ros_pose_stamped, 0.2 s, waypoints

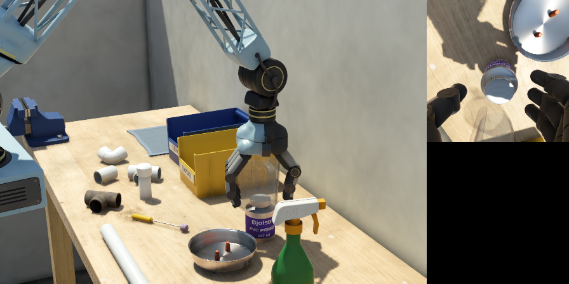R 657 -138 111, -1 0 -100, -87 50 1, 94, tips 0 -60 176, 30 57 178, 0 57 178, -30 57 178. Camera -148 -1385 776, 45 82 -34, 87 -49 -2
pose: {position: {x: 0.6566, y: -0.1380, z: 0.1111}, orientation: {x: 0.500, y: -0.866, z: -0.004, w: 0.002}}
gripper: {position: 0.0943}
thumb: {thumb_x: 0.0000, thumb_y: -0.0604, thumb_z: 0.1760}
index: {index_x: 0.0303, index_y: 0.0572, index_z: 0.1779}
middle: {middle_x: 0.0000, middle_y: 0.0572, middle_z: 0.1779}
ring: {ring_x: -0.0303, ring_y: 0.0572, ring_z: 0.1779}

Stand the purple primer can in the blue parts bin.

pose: {position: {x: 0.6567, y: -0.1380, z: 0.0759}, orientation: {x: 0.500, y: -0.866, z: -0.002, w: 0.001}}
gripper: {position: 0.0949}
thumb: {thumb_x: 0.0000, thumb_y: -0.0600, thumb_z: 0.1760}
index: {index_x: 0.0303, index_y: 0.0575, index_z: 0.1779}
middle: {middle_x: 0.0000, middle_y: 0.0575, middle_z: 0.1779}
ring: {ring_x: -0.0303, ring_y: 0.0575, ring_z: 0.1779}
